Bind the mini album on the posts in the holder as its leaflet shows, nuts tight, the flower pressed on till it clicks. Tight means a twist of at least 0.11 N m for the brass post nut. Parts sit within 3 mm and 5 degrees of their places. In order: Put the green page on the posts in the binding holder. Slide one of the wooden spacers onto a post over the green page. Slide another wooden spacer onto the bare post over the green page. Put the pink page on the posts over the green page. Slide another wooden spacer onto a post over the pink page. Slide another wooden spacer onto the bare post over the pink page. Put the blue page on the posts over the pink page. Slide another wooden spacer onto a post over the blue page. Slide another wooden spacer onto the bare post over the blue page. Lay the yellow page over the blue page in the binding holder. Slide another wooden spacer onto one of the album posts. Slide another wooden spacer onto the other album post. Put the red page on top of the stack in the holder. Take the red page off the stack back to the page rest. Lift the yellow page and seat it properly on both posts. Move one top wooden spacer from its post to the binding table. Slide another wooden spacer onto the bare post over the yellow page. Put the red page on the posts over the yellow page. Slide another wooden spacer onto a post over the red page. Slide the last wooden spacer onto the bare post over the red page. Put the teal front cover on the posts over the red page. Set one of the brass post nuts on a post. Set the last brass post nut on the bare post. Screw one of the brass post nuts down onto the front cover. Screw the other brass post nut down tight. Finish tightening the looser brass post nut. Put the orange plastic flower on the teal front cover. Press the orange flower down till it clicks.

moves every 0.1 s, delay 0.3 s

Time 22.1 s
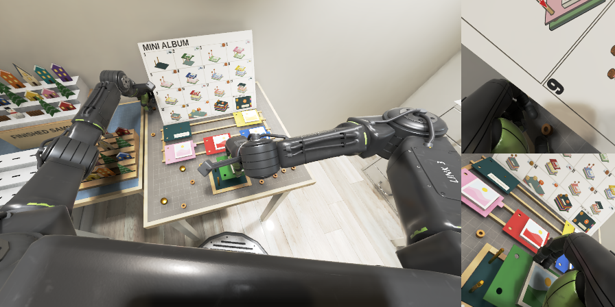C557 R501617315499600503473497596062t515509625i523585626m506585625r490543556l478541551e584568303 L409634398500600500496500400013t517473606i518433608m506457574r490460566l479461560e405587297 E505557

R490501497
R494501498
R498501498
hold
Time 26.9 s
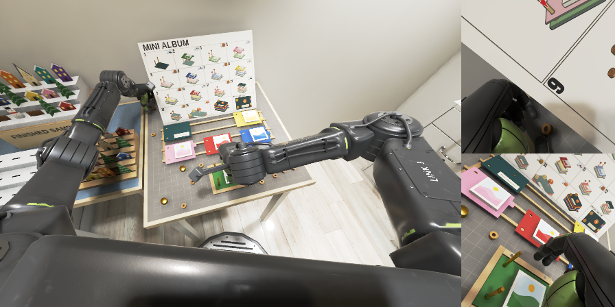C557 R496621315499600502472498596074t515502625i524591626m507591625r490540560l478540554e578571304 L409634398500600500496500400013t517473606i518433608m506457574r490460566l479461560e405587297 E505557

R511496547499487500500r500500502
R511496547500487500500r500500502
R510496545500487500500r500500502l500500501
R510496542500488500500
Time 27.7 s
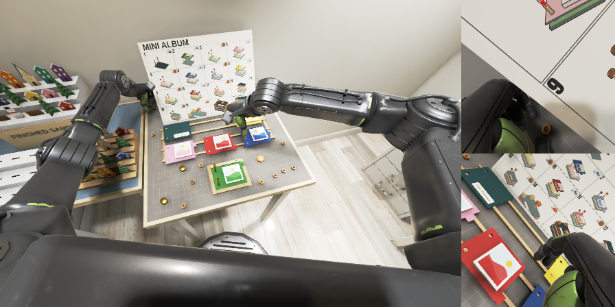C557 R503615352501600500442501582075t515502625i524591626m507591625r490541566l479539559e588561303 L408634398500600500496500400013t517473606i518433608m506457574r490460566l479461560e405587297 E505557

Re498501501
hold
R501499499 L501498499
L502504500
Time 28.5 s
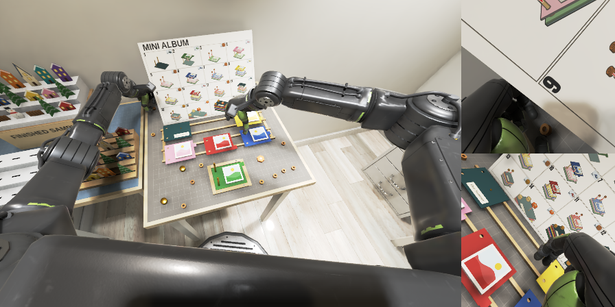C557 R503615355500600500439500579075t515502625i524591626m507591625r490541566l479539559e587560303 L409635398500600500496500400013t517473606i518433608m506457574r490460566l479461560e406587297 E505557

L501507499
hold
Li499499501
hold
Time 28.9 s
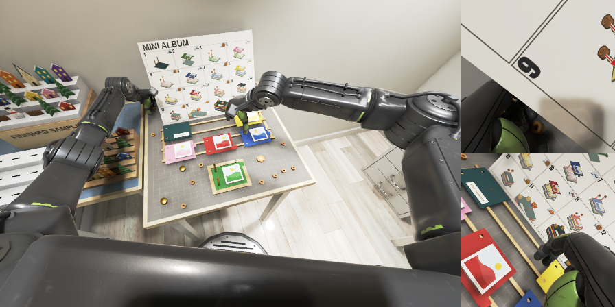C557 R503615355500600500439500580075t515502625i524591626m507591625r490541566l479539559e587560303 L409640398500600500496500400012t517473606i518434607m506457574r490460566l479461560e407589298 E505557

hold
L501501498
L502500497t500496501i500504502
L502499497i500504501
Lt500496500i500504500
Lt500497500i500505500
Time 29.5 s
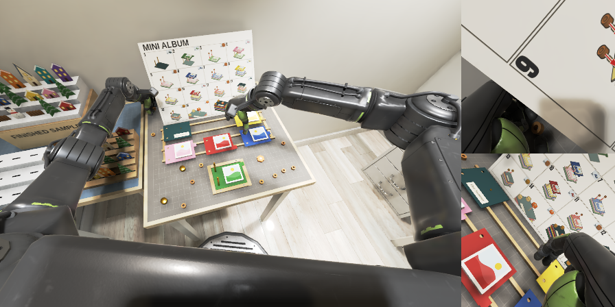C557 R503615356500600500439500580075t515502625i524591626m507591625r490541566l479539559e587560303 L409640399500600501496501400012t517472606i517434607m506457574r490460566l479461560e408589298 E505557

L500500498
Lt500498500i500505501
Lt500502499i500501500
Lt501499498i501502498m500500499r500500499l500500499
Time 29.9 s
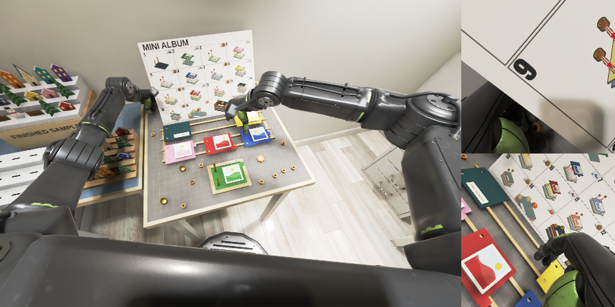C557 R503615355500600500439500580075t515502625i524591626m507591625r490541566l479539559e587560303 L409640398500600500496500400004t517467607i518439608m506457574r490460566l479461560e407589298 E505557

Lt501496497i501504497m500500497r500500497l501500497
Lt501495498
L501498498m500500497r500500497l501499497
L501494498t500495498i501505498m500500497r500500497l501500497
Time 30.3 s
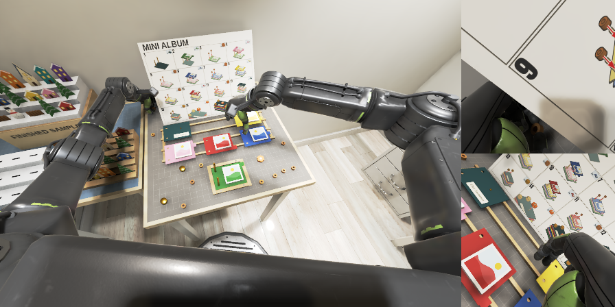C557 R503615355500600500439500580075t515502625i524591626m507591625r490541566l479539559e587560303 L409640398500600500496500400004t518468606i519441607m506457574r490460566l479461559e407589298 E505557

L501489498i501506498m500500497r500500497l500500498
L500483494500499500500m500500497r500500497l500500498
L499480486500497500500
L499480471500492500500m500500497r500499497l500499498
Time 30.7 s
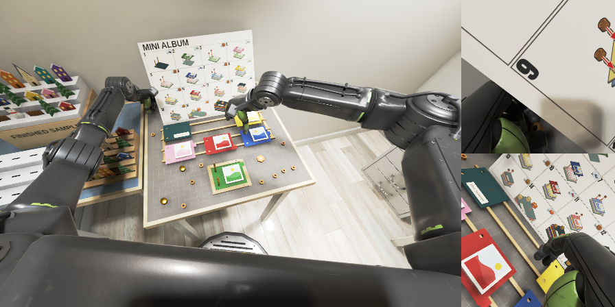C557 R503615355500600500439500580075t515502625i524591626m507591625r490541566l479539559e587560303 L409639398500600500496500400003t518466606i519441607m506457569r490460562l479460555e407589298 E505557

L501482458500489500500
L506485452500492500500m500500497l500499498
L513488451m500499498r499499498
L519489452500501499500
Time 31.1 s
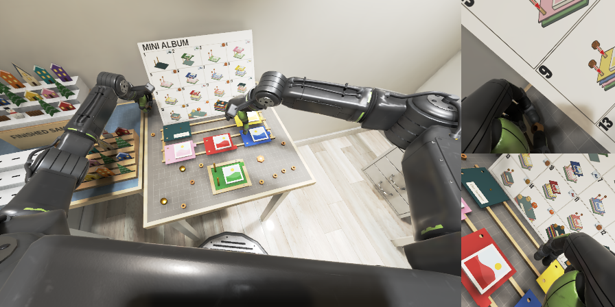C557 R503615355500600500439500580075t515502625i524591626m507591625r490541566l479539559e587560303 L409632389500600500505500400002t518466606i519441607m506456566r491459558l479460553e400590291 E505557

L524490453
L530489457499498500500e488498483
L535488462499494500500m500499499r500498499l500499499
L541488467499491499500
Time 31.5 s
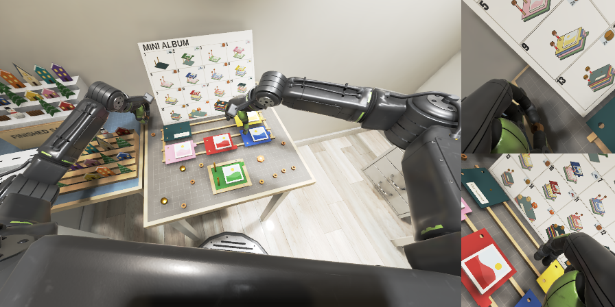C557 R503615356500600500439500580075t515502625i524591626m507591625r490541566l479539559e587560303 L415627368500600501509501400003t518466606i519442607m506456564r490458556l478459551e388592275 E505557

L545490471499490499500
L545491473499497500500
L545494473499506500500
L545495472499512500500
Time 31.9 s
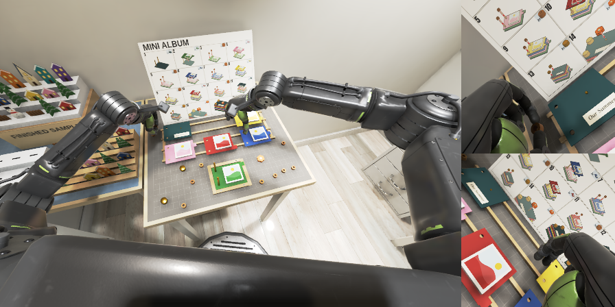C557 R503614356500600500439500580075t515502625i524591626m507591625r490541566l479539559e587560303 L431622352500600501519501402003t518466606i519441607m506455563r490457556l478458550e386594271 E505557

L544495471499515500500
L545495470500515500500
L545496470500514500500
L545497470499513500500e521509512
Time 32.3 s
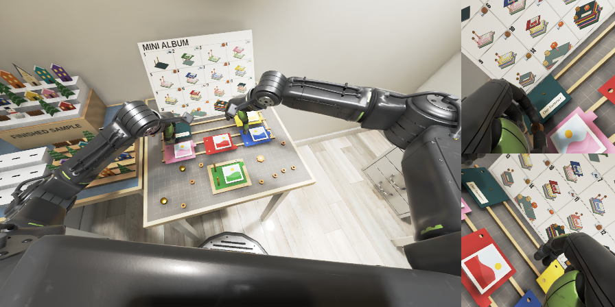C557 R503614356500600500439500580075t515502625i524591626m507591625r490541566l479539559e587560303 L450620340500600500509500400003t518466606i519442607m506455563r490457555l478458550e392599275 E505557

L544497471499514500500e523508513
L540497473500514500500e523508512
L535497476500513499500
L526499482499509499500
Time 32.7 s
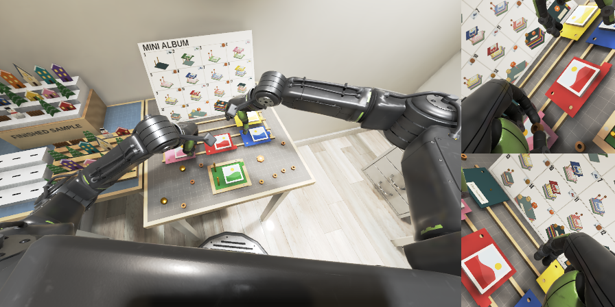C557 R503615356500600500439500580075t515502625i524591626m507591625r490541566l479539559e587560303 L470619328500600500488500401003t518466606i519442607m506455563r490457555l478458550e400604279 E505557

L517503487
L509503493
hold
hold
